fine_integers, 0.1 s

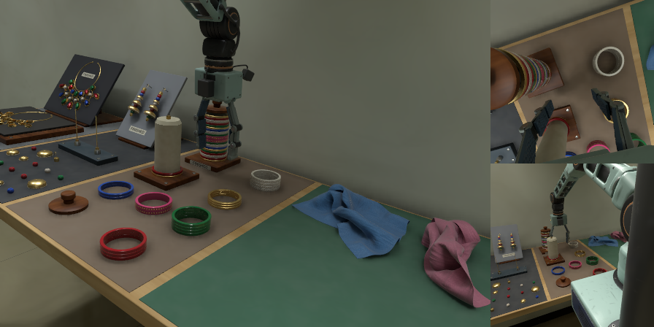R 689 23 81, 6 0 -100, -3 -100 0, 89. Base. Camera 14 -524 355, 78 53 -34, 59 -80 9
68912,2332,8056,31365,-536,959,8926,0,0,0

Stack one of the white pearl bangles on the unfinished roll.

71455,-2474,8055,31311,-535,1640,8927,-9,0,0
